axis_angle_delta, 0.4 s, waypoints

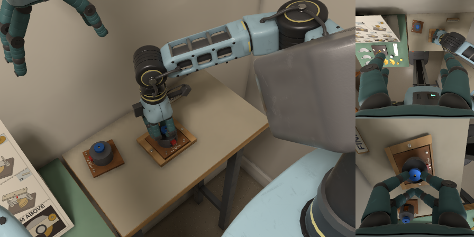R 500 -77 65, 0 0 -100, -98 21 0, 18, tips 19 -17 130, 19 17 131, -19 5 126, -19 -5 126. L 486 86 446, 0 0 -100, 0 -100 0, 112, tips 19 66 131, 19 -66 131, -19 -66 131, -19 66 131. Base. Camera 46 187 765, 51 -36 -78, -62 -78 -4

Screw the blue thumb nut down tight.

right position: 1.3 -1.3 0.0; rotation: 0.00 0.00 -1.00 62.3; gripper: 0.3; thumb: 0.0 3.2 -1.9; index: 0.0 -4.6 -3.5; middle: 0.0 -3.1 -2.5; ring: 0.0 3.1 -2.5
left position: 0.0 0.0 0.0
base: 0.0 0.0 0.0
